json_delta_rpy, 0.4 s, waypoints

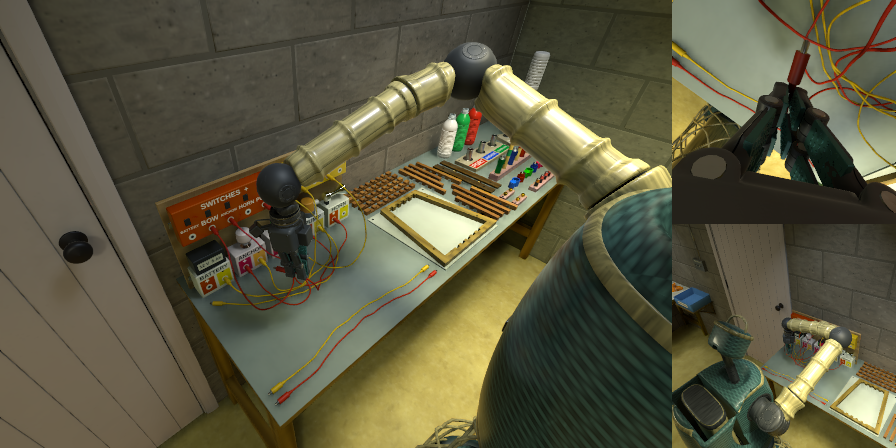R 602 199 173, -8 -5 -100, 58 -82 0, 5. Camera 100 458 762, 63 -46 -63, -59 -81 1

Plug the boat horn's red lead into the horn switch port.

{"arm": {"position": {"x": 136.4, "y": 3.3, "z": 40.3}, "rotation": {"roll": -0.1, "pitch": -0.2, "yaw": -23.8}, "grip": 0.00}}
